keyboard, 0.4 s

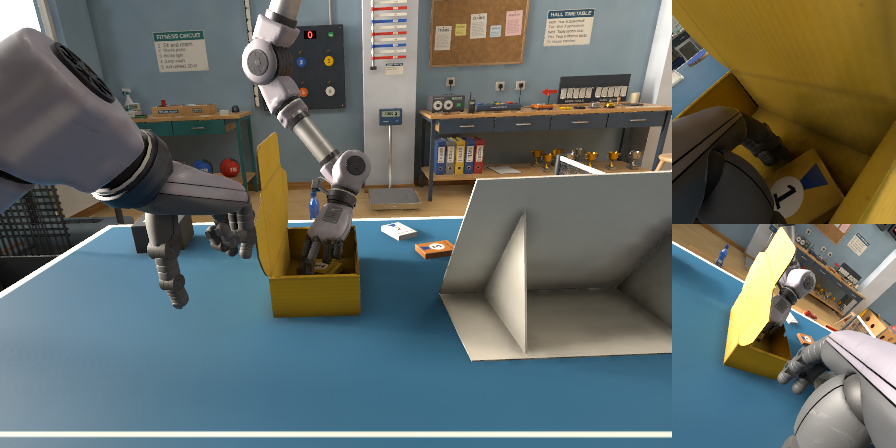R -143 190 387, 6 99 12, 43 -14 89, 78, tips 15 0 124, 25 93 126, 5 94 125, -11 40 66, -27 38 59. L -51 384 777, -10 99 3, 43 2 90, 82, tips 15 1 124, 25 -93 126, 5 -99 125, -11 -40 66, -27 -38 59. Base. Camera 401, -1 35 94, 100 4 0

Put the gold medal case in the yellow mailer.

R> x1 L> r13 x4 thumb 0 0 -1 index 0 -2 0 middle 0 5 1 little 0 0 1
